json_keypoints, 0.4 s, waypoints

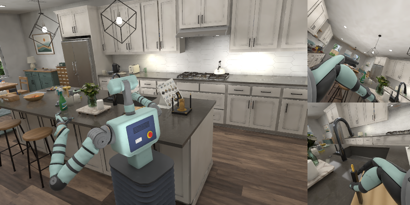R 736 -502 149, 70 39 -60, 48 -88 0, 15, tips 13 20 104, 12 59 106, 5 36 62. L 440 246 307, 53 -84 -6, -78 -46 -42, 81, tips 13 10 103, 18 -89 104, 3 -89 105. Base. Camera -913 732 786, 67 -67 -31, -72 -69 -6
{"right": {"points": [651.1, -548.0, 220.4, 727.2, -486.4, 148.9, 744.0, -517.0, 148.9], "thumb": [13.0, 19.7, 104.5], "index": [12.5, 58.5, 105.7], "middle": [5.2, 36.0, 62.2]}, "left": {"points": [376.5, 346.9, 314.3, 401.2, 222.3, 286.3, 479.7, 269.0, 328.4], "thumb": [12.7, 10.3, 103.3], "index": [17.8, -89.0, 104.3], "middle": [3.4, -89.5, 105.3]}, "base": [0.0, 0.0, 0.000]}

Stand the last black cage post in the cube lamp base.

{"right": {"points": [651.2, -548.0, 220.3, 730.1, -491.4, 148.8, 741.3, -512.0, 148.7], "thumb": [12.6, 26.7, 104.5], "index": [13.5, 47.3, 105.8], "middle": [5.1, 36.0, 62.2]}, "left": {"points": [376.7, 347.0, 314.2, 401.4, 222.3, 286.2, 480.0, 269.1, 328.2]}, "base": [0.1, 0.0, 0.000]}
